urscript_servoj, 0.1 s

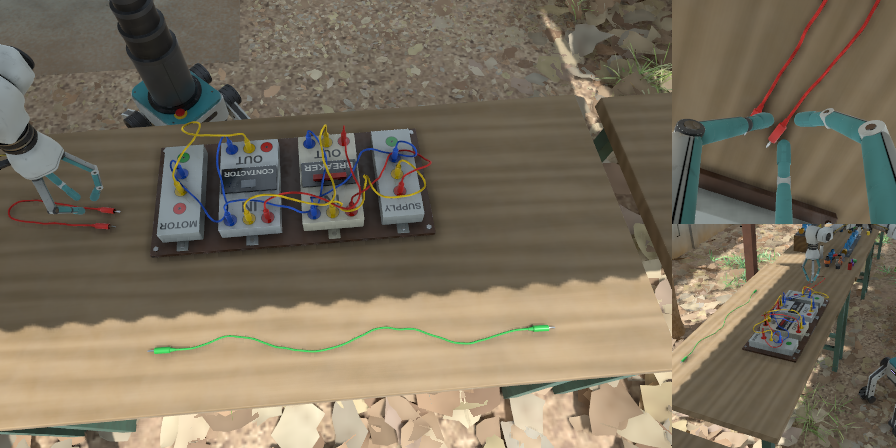R joints 118 76 -115 105 94 -85 -100, 529 -496 57, 0 -1 -100, -62 79 0, 26, tips 0 -19 200, 17 10 200, -17 10 200. Torso joints 277. Base. Camera 1236 -495 876, -30 32 -90, 76 65 -2
servoj([2.0587, 1.3259, -2.0095, 1.8405, 1.6321, -1.4912, -1.7460])
rq_move(217)
set_thumb([0.000, -0.019, 0.200])
set_index([0.017, 0.010, 0.200])
set_middle([-0.017, 0.010, 0.200])
set_torso([0.277])
set_base([0.000, 0.000, 0.0000])

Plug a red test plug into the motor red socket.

servoj([2.0525, 1.3215, -2.0121, 1.8440, 1.6292, -1.4821, -1.7381])
set_middle([-0.018, 0.010, 0.199])
set_base([0.000, 0.000, -0.0001])
